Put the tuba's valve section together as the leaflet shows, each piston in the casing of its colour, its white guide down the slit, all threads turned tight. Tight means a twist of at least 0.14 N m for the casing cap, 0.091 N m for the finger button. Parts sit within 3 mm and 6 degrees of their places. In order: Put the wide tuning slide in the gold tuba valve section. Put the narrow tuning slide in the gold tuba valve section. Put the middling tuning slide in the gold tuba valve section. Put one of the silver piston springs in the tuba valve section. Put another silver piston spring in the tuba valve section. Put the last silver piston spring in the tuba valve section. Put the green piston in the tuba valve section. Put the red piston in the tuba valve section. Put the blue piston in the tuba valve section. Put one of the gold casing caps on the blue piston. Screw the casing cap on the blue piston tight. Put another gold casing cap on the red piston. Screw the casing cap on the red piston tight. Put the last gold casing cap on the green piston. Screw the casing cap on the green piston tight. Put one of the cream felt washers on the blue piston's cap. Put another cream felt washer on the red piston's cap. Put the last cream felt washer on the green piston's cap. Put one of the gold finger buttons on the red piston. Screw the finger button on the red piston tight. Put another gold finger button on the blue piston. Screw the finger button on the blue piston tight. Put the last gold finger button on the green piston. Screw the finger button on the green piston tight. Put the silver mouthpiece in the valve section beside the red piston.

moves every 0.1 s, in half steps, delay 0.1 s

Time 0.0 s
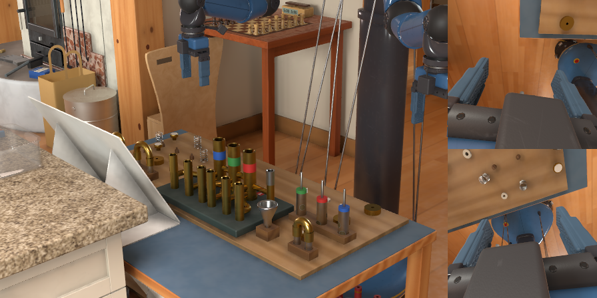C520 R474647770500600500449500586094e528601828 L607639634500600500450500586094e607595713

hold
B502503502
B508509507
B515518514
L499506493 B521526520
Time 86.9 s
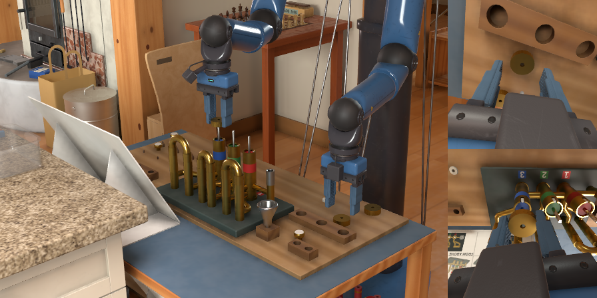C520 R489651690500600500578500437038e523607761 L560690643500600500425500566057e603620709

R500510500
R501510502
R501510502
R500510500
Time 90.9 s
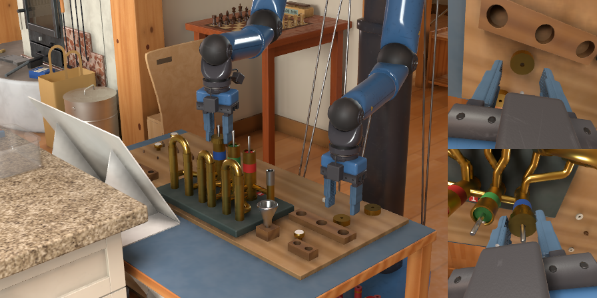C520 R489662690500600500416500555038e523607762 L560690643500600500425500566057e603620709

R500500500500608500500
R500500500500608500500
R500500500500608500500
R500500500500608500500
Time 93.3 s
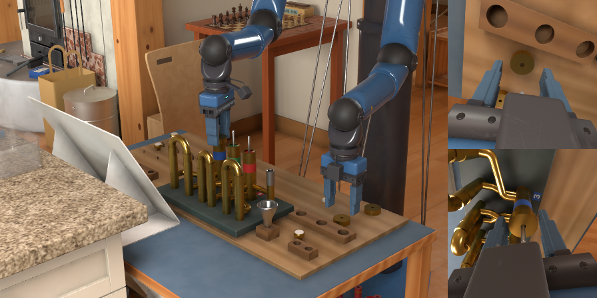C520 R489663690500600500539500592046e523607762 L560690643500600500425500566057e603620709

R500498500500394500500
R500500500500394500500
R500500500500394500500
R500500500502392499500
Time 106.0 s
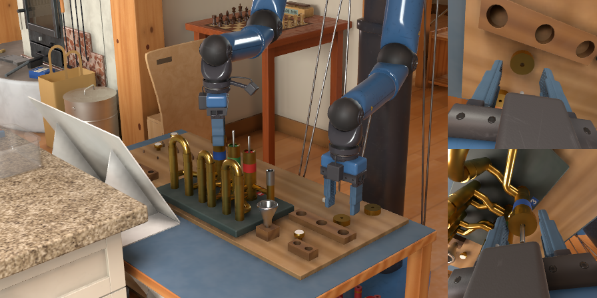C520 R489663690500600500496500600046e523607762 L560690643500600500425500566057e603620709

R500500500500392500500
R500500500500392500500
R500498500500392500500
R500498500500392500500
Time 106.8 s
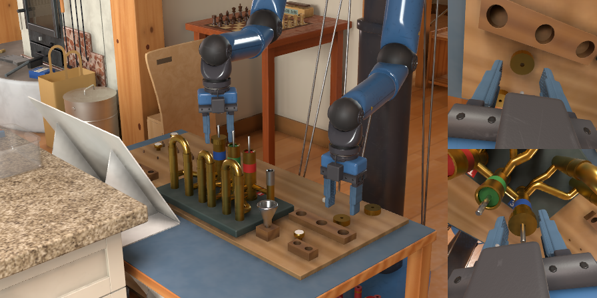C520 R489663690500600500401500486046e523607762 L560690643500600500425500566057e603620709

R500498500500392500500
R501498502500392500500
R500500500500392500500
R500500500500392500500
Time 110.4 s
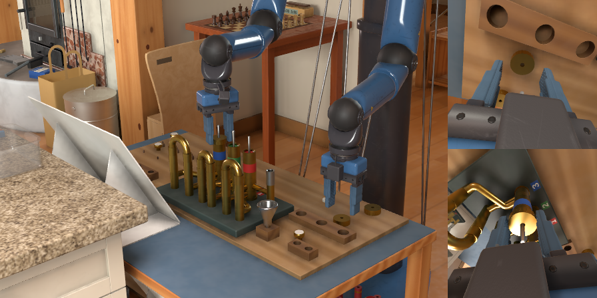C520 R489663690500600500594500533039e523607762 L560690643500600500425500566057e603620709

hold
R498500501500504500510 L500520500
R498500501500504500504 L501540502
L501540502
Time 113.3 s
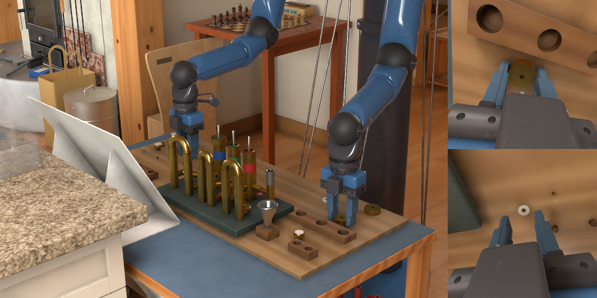C520 R468690731500600500435501576035e523617786 L560698643500600500425500566039e602619707

hold
hold
L494470499488486508500
L489436498479470516500
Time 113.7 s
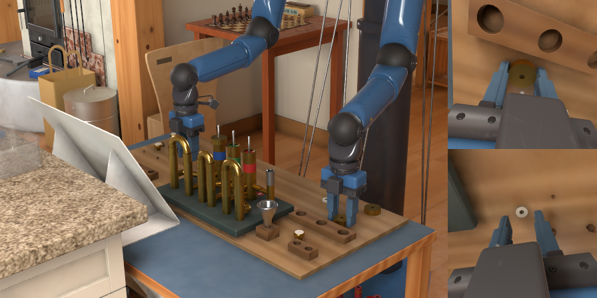C520 R467690731500600500433500574035e523617786 L560698643500600500425500566039e602619707

L484406501479444526500
L479388502482420534500
L474384505490408535500
L471388507499402539500
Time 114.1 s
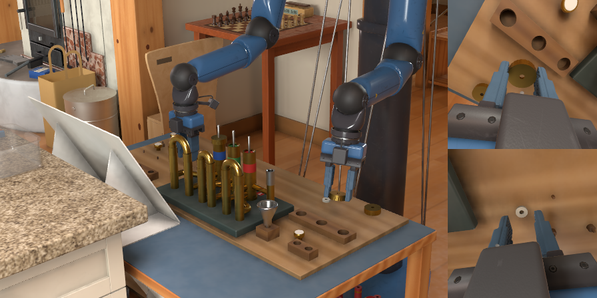C520 R467690731500600500433500574035e523617786 L556679643486597482405492532039e610621719

L466394510508400541500
R500500500 L463398513515402541500
L458402516522402541500
L454406521526404540500
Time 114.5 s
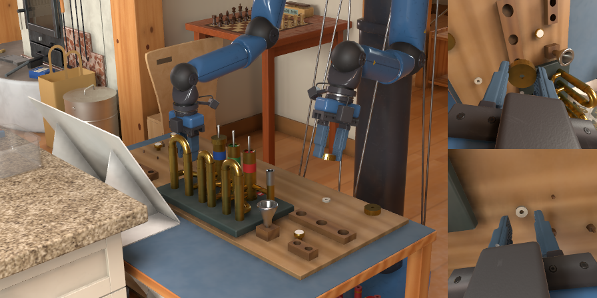C520 R467690731500600500433500574035e523617786 L549656645476593471415465459039e612622722

L446412526531406537500
L437418532535410532500
L424430538538414525500
L411446547539418520500
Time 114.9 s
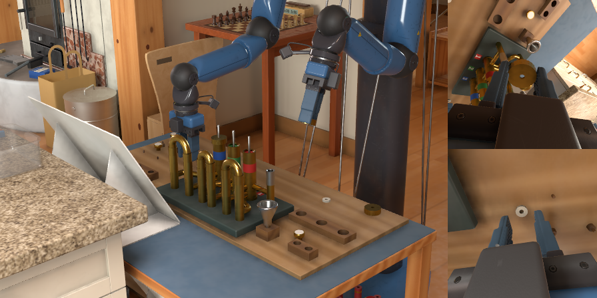C520 R468690731500600500433500574035e524617786 L537636651471592472476465409039e604621715

L403482552536438507500
L404520554531464496500
L419558548525482483500
L439586538522494476500
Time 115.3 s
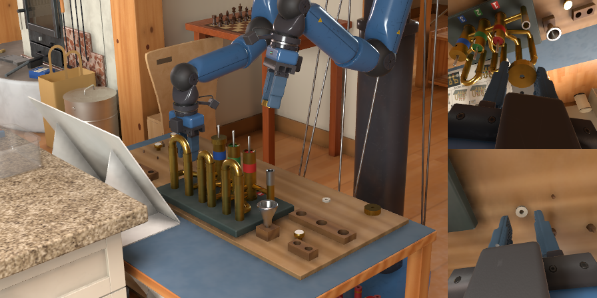C520 R467691731500600500433500574035e524617786 L517632661477596485523490403039e588617708

L463582527518500473500
L482564517514502474500
L496538508510502482500
hold
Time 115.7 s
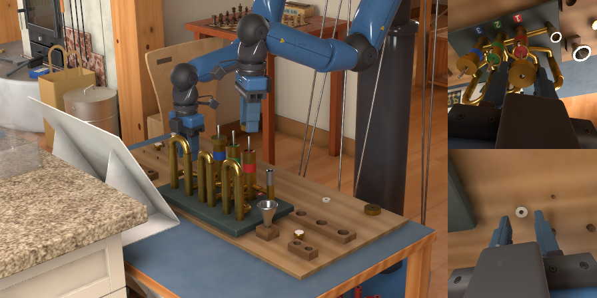C520 R467691731500600500433500574035e524617786 L507648668497600498524499403039e577612705

hold
hold
hold
L500504500
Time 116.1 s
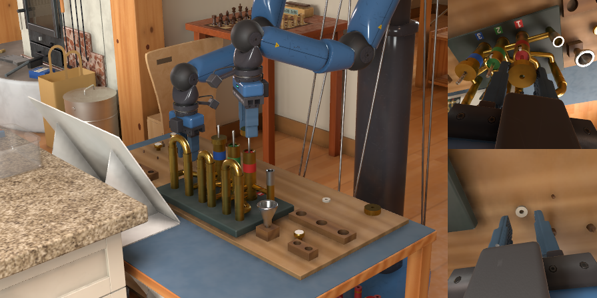C520 R468690731500600500433500574035e524617786 L507650668500600500524500403039e576611704

L500510500
L501512502
L501510502
L501508502
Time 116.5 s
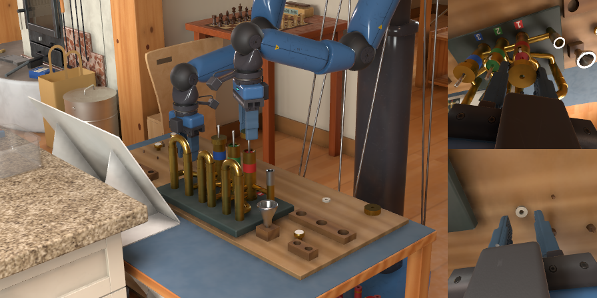C520 R467691731500600500433500574035e524617786 L507652668500600500524500403039e576611705

L501510502
L500510500
L500510500
L500510500
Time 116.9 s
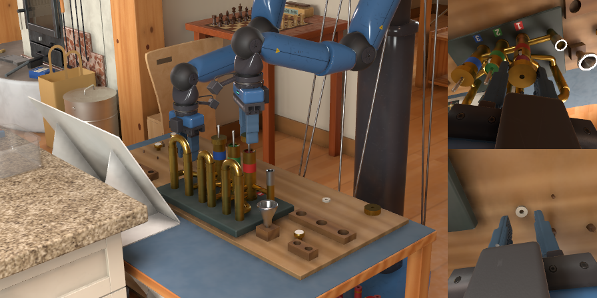C520 R468690731500600500433500574035e524617786 L507654668500600500524500403039e577612705

L500510500
L500510500
L503510501
L500510500
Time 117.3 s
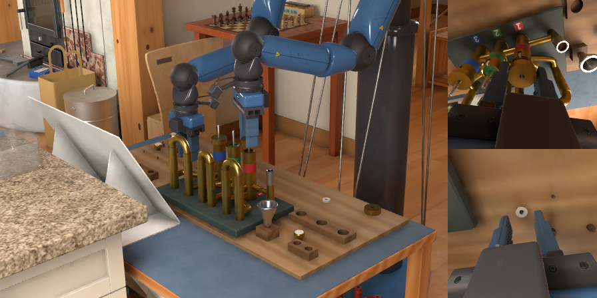C520 R467690731500600500433500574035e524617786 L507657668500600500524500403039e577612705

L500510500
L500510500
L500510500
L500510500
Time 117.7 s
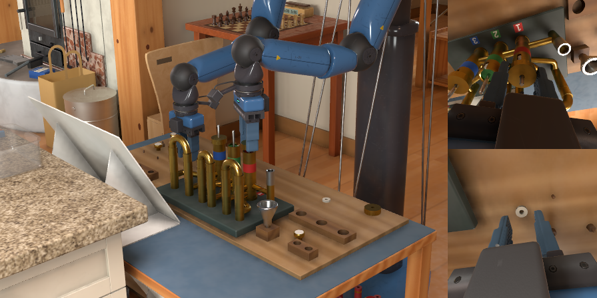C520 R467690731500600500433500574035e524617786 L507659668500600500524500403039e578612705

L501510502
L501510502
L500510500
L500510500
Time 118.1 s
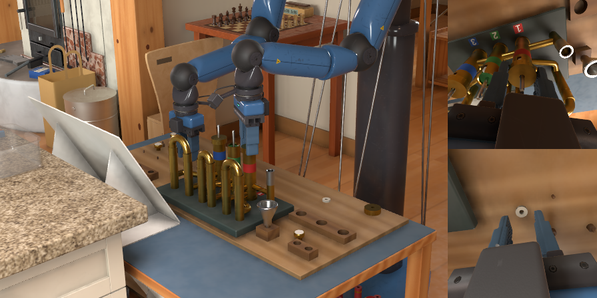C520 R468690731500600500433500574035e524617786 L507662668500600500524500403039e578612705

hold
L500500500
hold
hold
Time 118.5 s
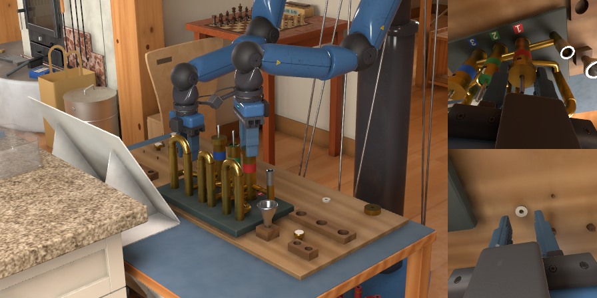C520 R468690731500600500433500574035e524617786 L507662668500600500524500403039e578612705

hold
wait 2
L502500499500548500500
L502500499500598500500
L502500499500614500500
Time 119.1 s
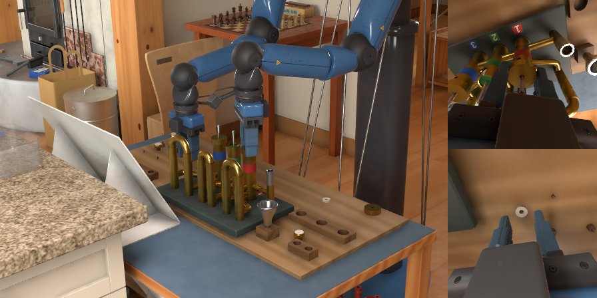C520 R467690731500600500433500574035e524617786 L507662668500600500509500400039e578612705

L500500500500616500500
L500500500498616501500
L500500500498616501500
L502500499500616500500
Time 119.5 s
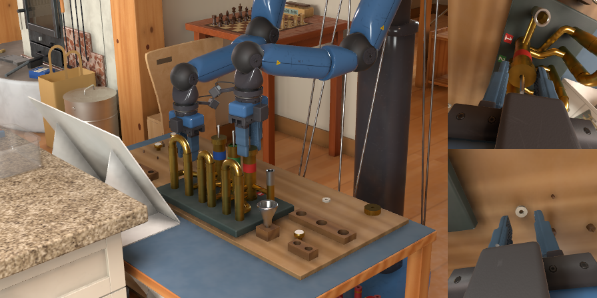C520 R467690731500600500433500574035e524617786 L507662669500600500429500430039e578612705

L502500499498616501500
L502500499498616501500
L502500499498616501500
L502500499500616500500
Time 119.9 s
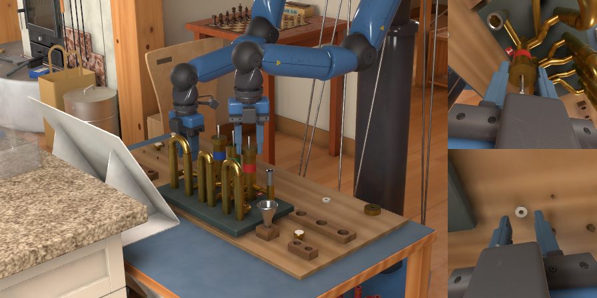C520 R467691731500600500433500574035e524617786 L507662669500600500401500512039e578612705

L502500499500616500500
L502500499498616501500
L502500499498616501500
L502500499500616500500
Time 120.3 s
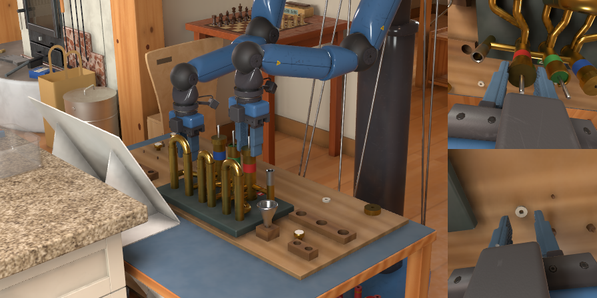C520 R467691731500600500433500574035e524617786 L507662669500600500447500585039e578612705

L502500499499616498500
L502500499497616499500
L502500499498616501500
L502500499498616501500
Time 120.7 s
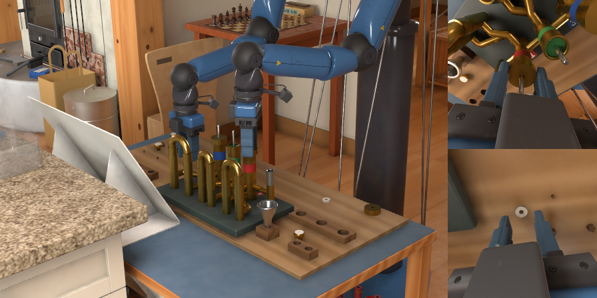C520 R467691731500600500433500574035e524617786 L507662668500600501532500595039e578612705

L502500499498616501500
L502500499498616501500
L502500499498616501500
L502500499497616502500
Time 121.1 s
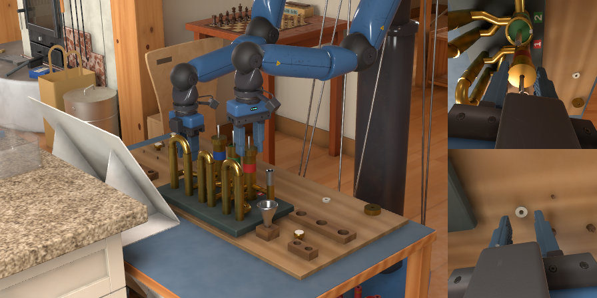C520 R467691731500600500433500574035e524617786 L507663668500600501594500534039e578612705

L502500499497616502500
L500500500498616501500
L500500500500608500510
L502500499500568500508
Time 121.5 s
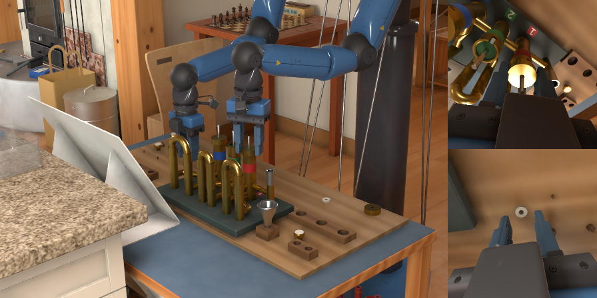C520 R467691731500600500433500574035e524617786 L507663668500600500586500449039e578612705

hold
hold
L502500499500500500500
hold
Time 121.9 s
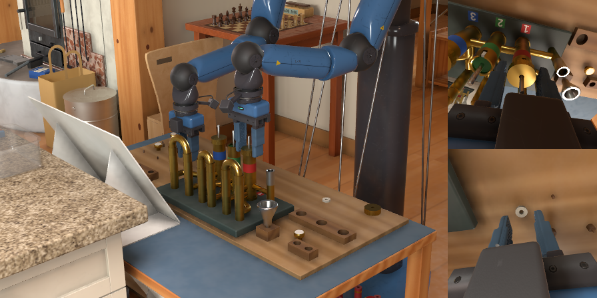C520 R467691731500600500433500574035e524617786 L508663668500600500567500426047e578612705

L500498500500492500500
L498498501500454500500
L498500501500414500500
L501500502500398500500
